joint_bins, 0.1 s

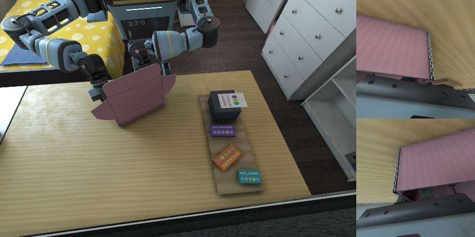R joints 123 51 -98 112 58 -60 50, 596 -215 33, 53 13 -84, -33 94 -6, 25. L joints 121 5 -97 98 58 -99 114, 518 -9 23, 46 23 -86, -36 93 5, 14. Torso joints 291. Base. Camera 1057 -26 653, -50 12 -86, 21 98 2

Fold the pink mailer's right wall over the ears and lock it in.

128 128 128 128 128 128 128 47 128 128 128 128 128 128 128 32 128 128 128 128
